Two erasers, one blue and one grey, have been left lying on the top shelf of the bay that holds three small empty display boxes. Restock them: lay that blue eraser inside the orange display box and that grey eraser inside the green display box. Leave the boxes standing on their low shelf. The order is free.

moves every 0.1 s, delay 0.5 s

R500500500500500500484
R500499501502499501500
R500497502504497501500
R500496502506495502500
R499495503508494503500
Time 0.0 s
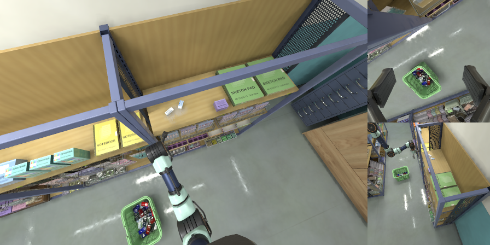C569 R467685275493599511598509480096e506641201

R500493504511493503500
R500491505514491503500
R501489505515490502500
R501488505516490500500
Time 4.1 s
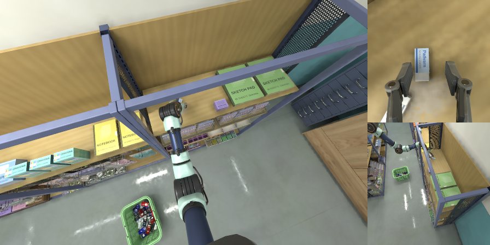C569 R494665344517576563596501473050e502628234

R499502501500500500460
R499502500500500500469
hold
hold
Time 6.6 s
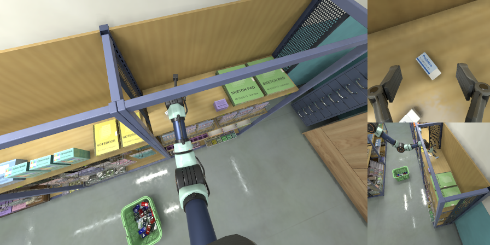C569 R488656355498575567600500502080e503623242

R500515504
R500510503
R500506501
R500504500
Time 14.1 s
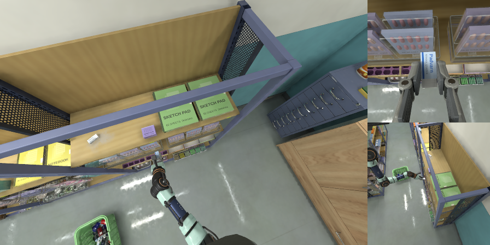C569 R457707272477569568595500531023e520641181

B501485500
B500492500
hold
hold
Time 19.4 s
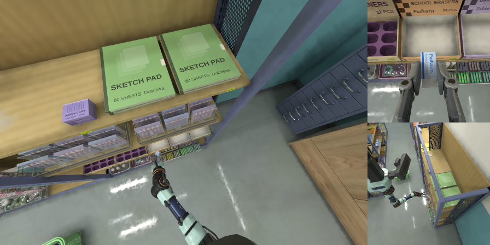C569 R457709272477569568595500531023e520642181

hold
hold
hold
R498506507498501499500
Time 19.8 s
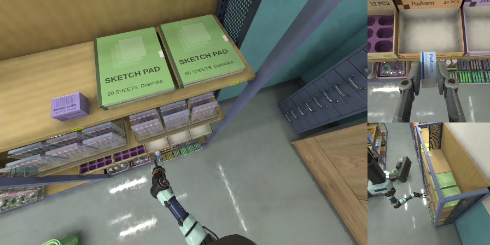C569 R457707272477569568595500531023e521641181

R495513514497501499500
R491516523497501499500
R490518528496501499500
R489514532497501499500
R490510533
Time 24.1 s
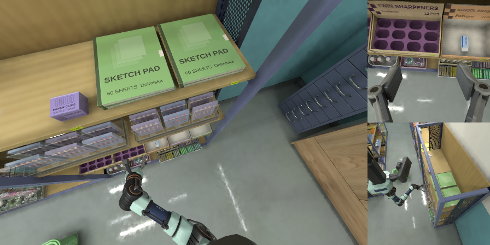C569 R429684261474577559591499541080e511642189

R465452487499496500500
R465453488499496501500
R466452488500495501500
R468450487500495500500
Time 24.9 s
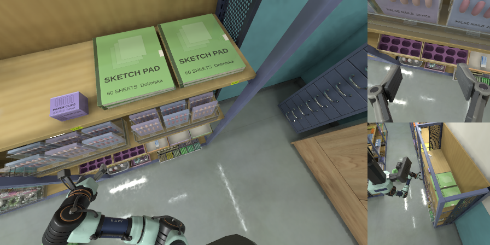C569 R397641248465577554584500554080e478634198

R474447488500495501500
R474447489501495501500
R476448491501496501500
R477447495501496501500
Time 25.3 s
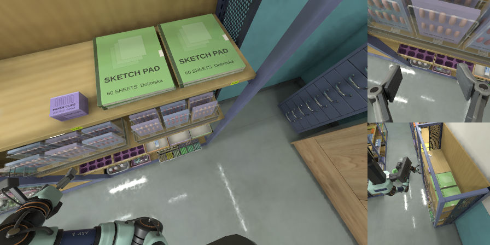C569 R383619243462577552580500559080e460623200

R477446499501495501500
R478447508500496501500
R480451518500497500500
R482459531499498500500
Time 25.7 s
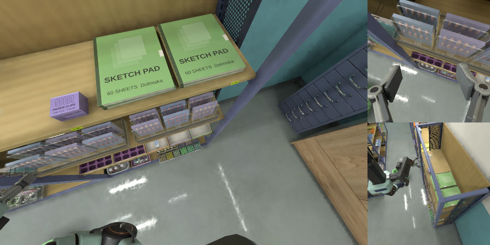C569 R372597238457576550576500565080e445608200

R484466542499498500500
R487477549
R488486552499499500500
R490494549
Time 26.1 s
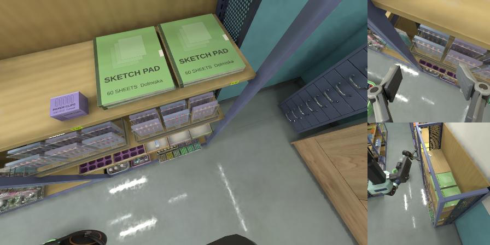C569 R363576238455575548572500569080e435593202

R491499543500500501500
R492504533
R492507525
R493508517
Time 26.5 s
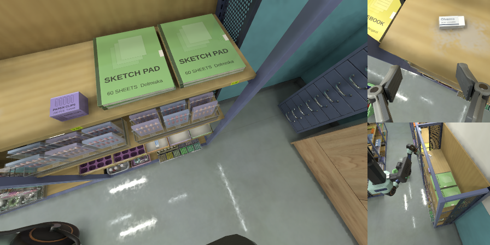C569 R355561258455577546571499571080e431570217

R494507510
hold
R499502501
hold
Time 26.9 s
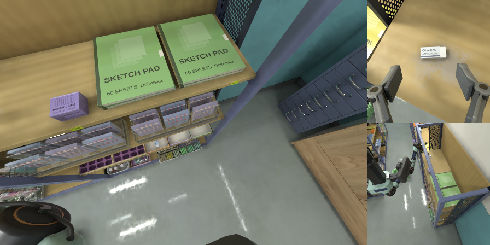C569 R352560273455577545571500571080e433563223

hold
R496509504
R493518507500501500500
R493522508
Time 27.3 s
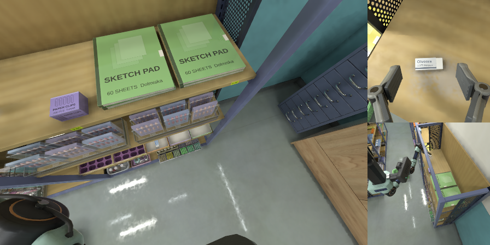C569 R350562278455577545571500571080e433561225

R494520506
R496516504
R497511502
R498507501
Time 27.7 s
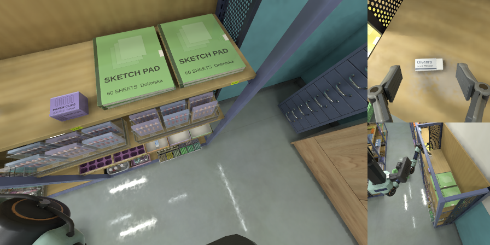C569 R349565279455577545571500571080e433562225

hold
R500502500
hold
R500500500500500500460
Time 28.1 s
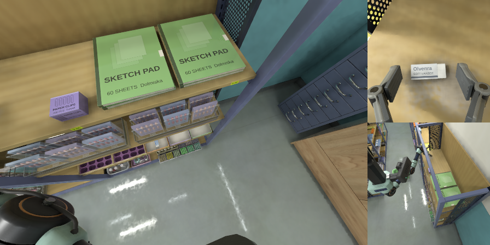C569 R346572281455577546571500570080e434563226

R500500500500500500460
R500500500500500500460
R500500500500500500460
R500502500500500500490
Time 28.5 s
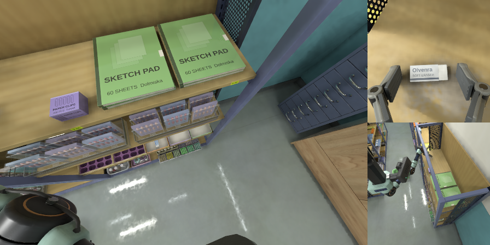C569 R346574282455577546571500570080e434564226

R500503500500500500490
R500503500500500499490
R500503500500500499490
hold
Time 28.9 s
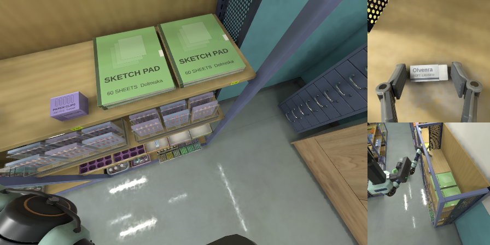C569 R346574282455576546571500570055e434564226

hold
hold
hold
R502496497
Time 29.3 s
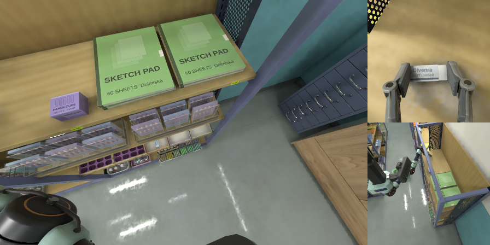C569 R346574282455577546571500570054e434564226

R504489493
R506481484
R508479475500499500500
R510481463
R512486454500498500500
R513494449500498500500
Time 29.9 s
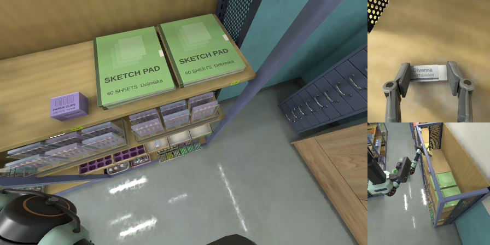C569 R347572281455577546571500570054e434564225

R515501448500498500500
R517512451500498500500
R520521457501499500500
R524532465
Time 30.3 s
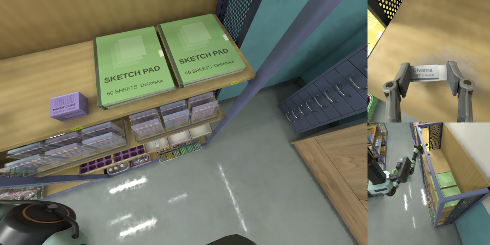C569 R350564268453576546570500571054e432570219

R526541476500500500500
R527545490500501499500
R529548499500502499500
R530549506499503499500
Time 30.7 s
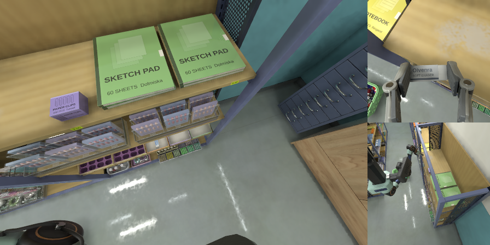C569 R357566247450575545567500574054e433585207

R530547510499504499500
R530547513499504498500
R531546513499504498500
R532544515499504499500
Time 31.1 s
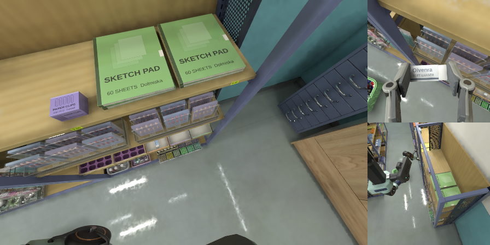C569 R367581238450574545567500574054e439600203

R532543515499504499500
R533543514499504499500
R535542514500505499500
R537541514500505499500
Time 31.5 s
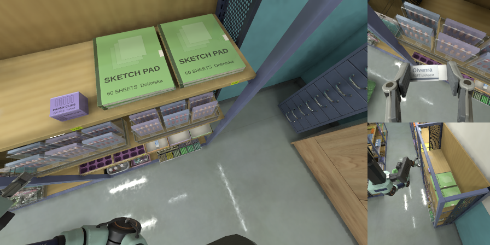C569 R380601241453575547571500571054e454617203

R536539513500504499500
R537539513500504499500
R538538512500505499500
R540538513500506500500
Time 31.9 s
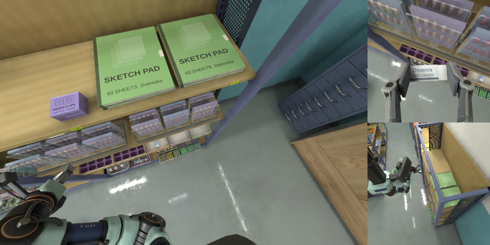C569 R396623248457576548575501566054e476632202

R540537513500506500500
R541537513500506500500
R540536512501506499500
R541535513501506499500
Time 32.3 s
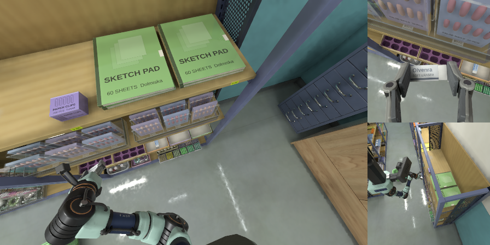C569 R410638253460577550579500562054e489638199

R541535513500506500500
R541535513500507500500
R542536513500508499500
R542534514501508499500
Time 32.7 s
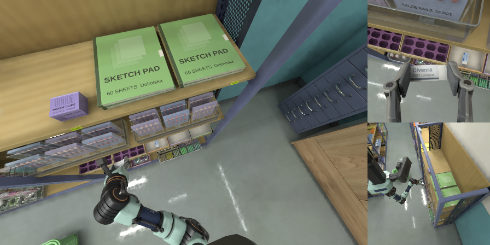C569 R430656260466577554584500554054e511642190

R543534514501508500500
R543533513501509500500
R543533514502510500500
R542532514502510500500
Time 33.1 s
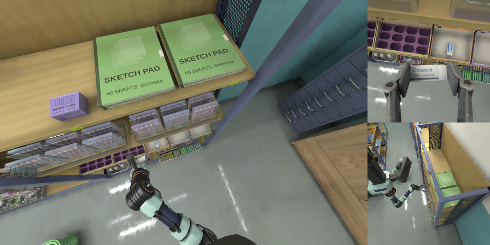C569 R447671265471577556589500546054e521641181

R543531515502510500500
R541529515503509500500
R537527514503509500500
R533523513503508500500
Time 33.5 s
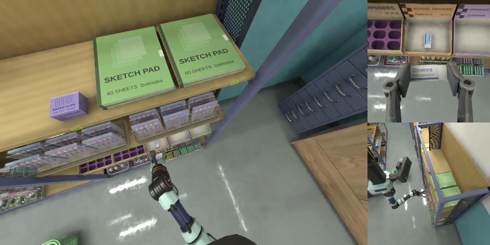C569 R464685270477577559593500536054e523640175

R528519512503507499500
R522514511502506499500
R515510509502504500500
R508505505501502500500
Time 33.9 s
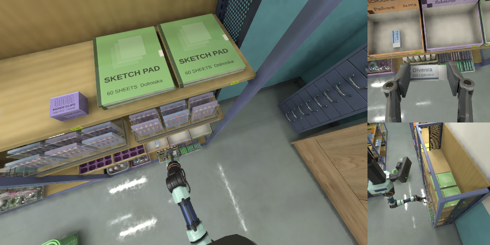C569 R482698276485575564597501523054e521640170

R503502502
hold
hold
hold
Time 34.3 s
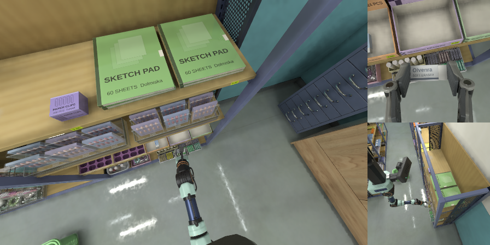C569 R495707281491573568599500512054e518640171

hold
B500497500
B500486500
B500471500
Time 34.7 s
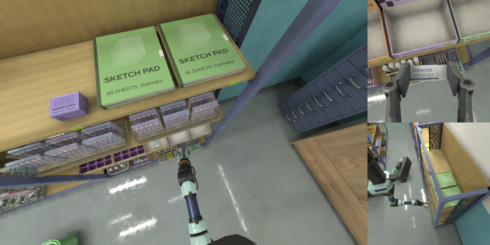C569 R497708283493572569599500511054e517641172

B500457499
B500447499
B499442500
B499443500
B500446499
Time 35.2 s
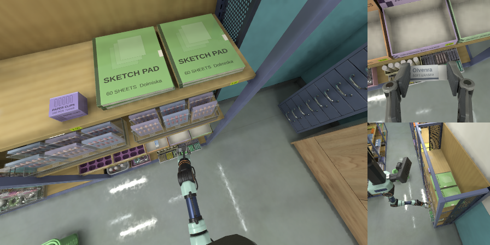C569 R496708282493572569599500510054e518641172

B500454499
B500466500
B500482500
hold
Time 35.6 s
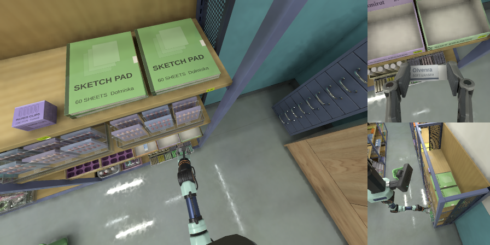C569 R497708283493572569599500511054e520641173

hold
hold
hold
hold
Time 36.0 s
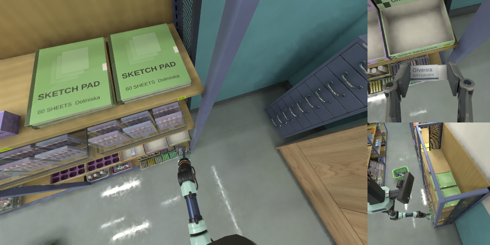C569 R497708283492572569599500511054e517641172

hold
R497504508498500500500
R494509517497500500500
R490511528496501499500
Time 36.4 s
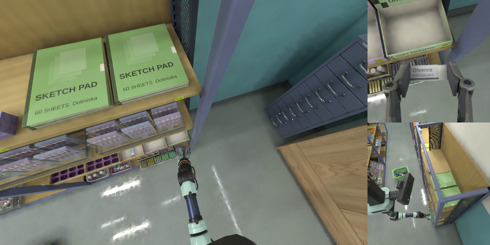C569 R497708283493572569599500511054e517641172

R489512532496501499500
R487513538497500500500
R486514541
R487515536
